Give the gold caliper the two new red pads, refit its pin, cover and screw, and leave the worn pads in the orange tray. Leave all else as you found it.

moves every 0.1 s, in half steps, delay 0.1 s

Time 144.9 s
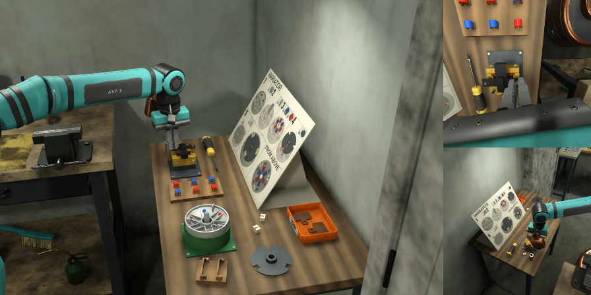C530 R455686570500600499402499479008

R497498499502634499500
R497498499500632500500
R497498499500632500500
R497498499500634500500
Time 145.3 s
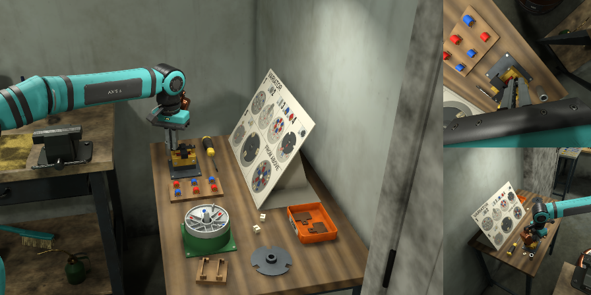C530 R455686570499600500413500549008

R499498498499634498500
R499498498499634498500
R499498498500634500500
R497498499500634500500
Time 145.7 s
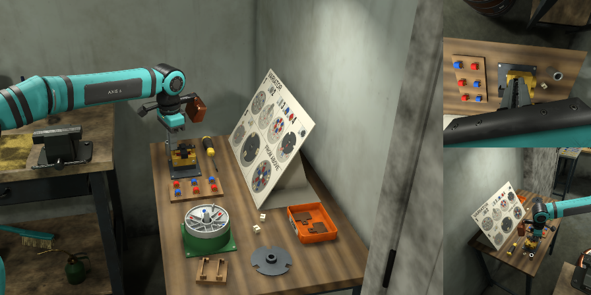C530 R455686570500600500467500595008

R497498499500634500500
R497498499500634500500
R497498499498634501500
R497496499498634501500
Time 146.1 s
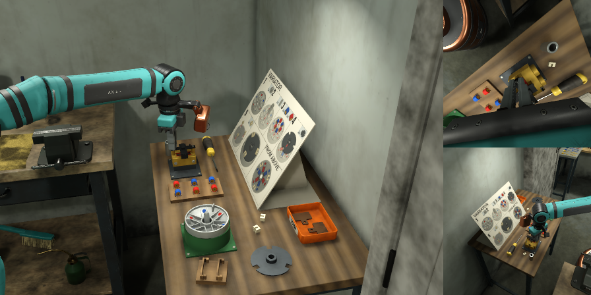C530 R455686570500600500539500592008

R497496499498634501500
R497496499500634500500
R499496498500634500500
R499496498500634500500
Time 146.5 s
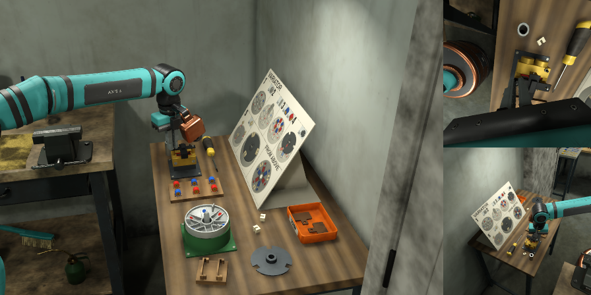C530 R455686570500600500590500543008

R499496496498634501500
R497496497498634501500
R497496499498628501500
R497498499500594500500
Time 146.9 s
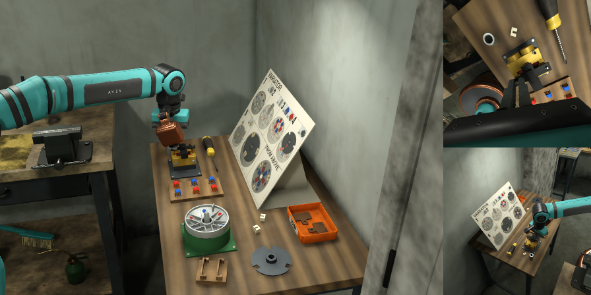C530 R455686570500600500596500473008

R497498499500554500512
hold
hold
hold
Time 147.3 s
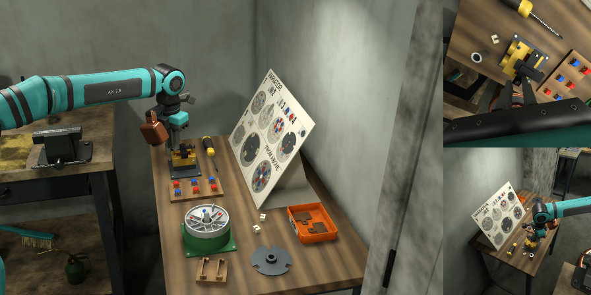C530 R455686570500600500583500444020

hold
hold
R499482498
R499466498
R503436503498496501500
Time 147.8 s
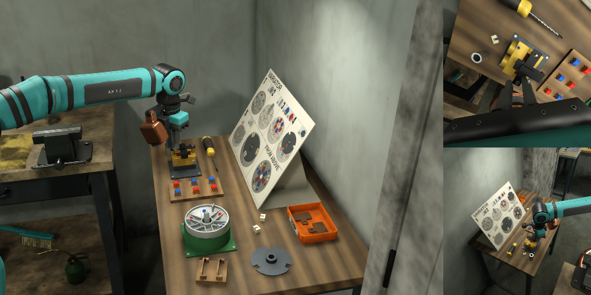C530 R455684570500600500582500443020

R509416511495490504540
R529424536482472509540
R550448560468452517540
R569476580456436520540
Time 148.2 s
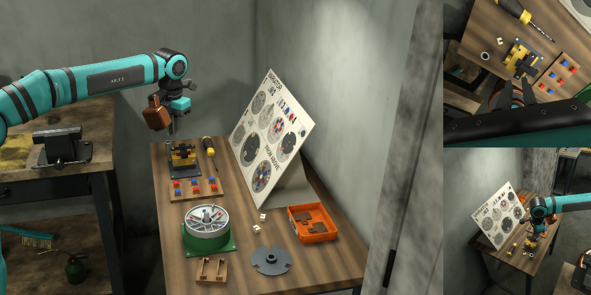C530 R458673574497600493588500453020

R579492589451430518540
R583494589447428513530
R584496587447428508500
R580510580449434503500
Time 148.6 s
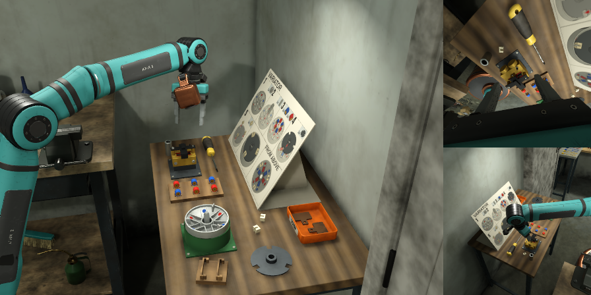C530 R471672588497593464599500490071

R570528571457442500500
R551548553467456498500
R534562536480470497500
R518572519488484498500
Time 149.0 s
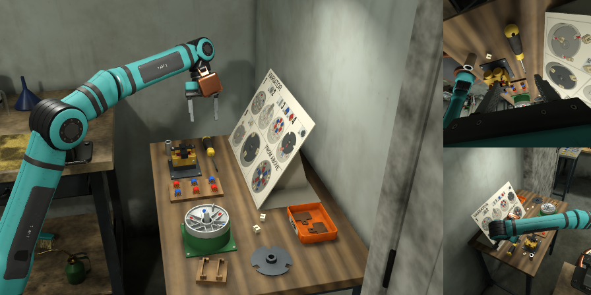C530 R481678598508584447599501517071

R507576508495492498500
R503568501
R500556500
R497534499
